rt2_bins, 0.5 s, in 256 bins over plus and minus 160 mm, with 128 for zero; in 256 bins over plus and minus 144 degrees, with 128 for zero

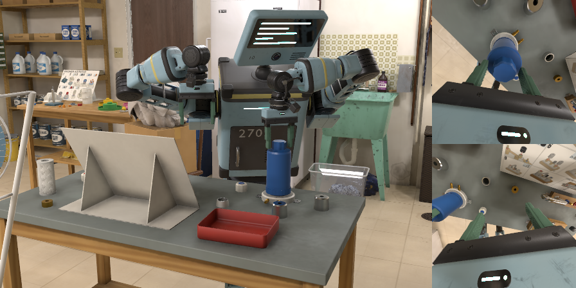R 431 -266 278, 0 0 -100, 0 -100 0, 88. L 433 4 193, 0 1 -100, 20 -98 -1, 66. Base. Camera 1989 -285 554, -97 5 -22, 5 100 -1

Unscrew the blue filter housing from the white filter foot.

0 128 128 128 128 128 128 51 128 128 128 128 128 75 102 128 128 128
